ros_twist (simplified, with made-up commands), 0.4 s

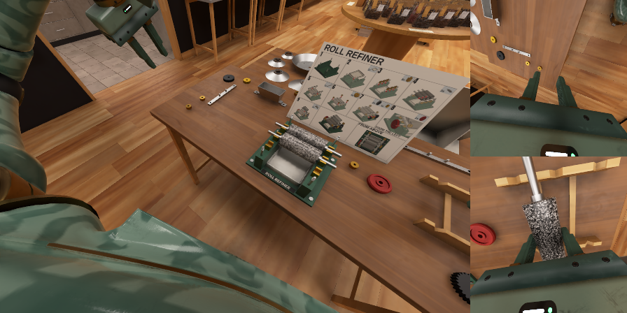R 516 -517 915, -1 -4 -100, -19 -98 4, 50. L 463 377 1144, 35 0 -93, -90 26 -34, 34. Base. Camera 151 28 1318, 53 23 -82, 40 -92 0

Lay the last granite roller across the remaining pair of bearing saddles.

right_twist: {linear: {x: -0.018, y: 0.198, z: 0.105}, angular: {x: -0.27, y: 0.02, z: 0.60}}
right_gripper: {position: 0.039}
left_twist: {linear: {x: 0.000, y: 0.000, z: 0.000}, angular: {x: 0.00, y: 0.00, z: 0.00}}
left_gripper: {position: 0.034}
cmd_vel: {linear: {x: 0.000, y: 0.000}, angular: {z: 0.000}}
